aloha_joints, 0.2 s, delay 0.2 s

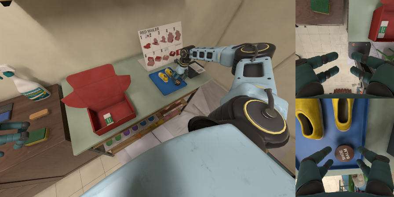R joints 93 73 -119 73 -79 65 -87, 458 -501 41, -1 -1 -100, -11 -99 1, 60, tips 19 -38 131, 19 38 131, -19 38 131, -19 -38 131. L joints 136 73 -120 128 -72 95 -39, 367 303 245, 0 0 -100, -1 -100 0, 25, tips 19 20 110, 19 -20 109, -19 -20 109, -19 20 109. Torso joints 702. Base. Head -32 56. Camera 119 -1 580, 47 -31 -82, -53 -85 3
[2.381, 1.272, -2.101, 2.227, -1.262, 1.658, -0.674, 0.22, 0.019, 0.020, 0.110, 0.019, -0.020, 0.109, -0.019, -0.020, 0.109, -0.019, 0.020, 0.109, 1.627, 1.267, -2.081, 1.270, -1.387, 1.143, -1.511, 0.54, 0.019, -0.038, 0.131, 0.019, 0.038, 0.131, -0.019, 0.038, 0.131, -0.019, -0.038, 0.131, 0.702, 0.000, 0.000, 0.000, -0.553, 0.979]

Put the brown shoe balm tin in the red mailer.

[2.380, 1.272, -2.101, 2.228, -1.262, 1.658, -0.673, 0.22, 0.019, 0.020, 0.110, 0.019, -0.020, 0.109, -0.019, -0.020, 0.109, -0.019, 0.020, 0.109, 1.563, 1.239, -2.082, 1.238, -1.367, 1.077, -1.523, 0.54, 0.019, -0.039, 0.132, 0.019, 0.038, 0.131, -0.019, 0.039, 0.131, -0.019, -0.039, 0.131, 0.702, 0.000, 0.000, 0.000, -0.553, 0.979]
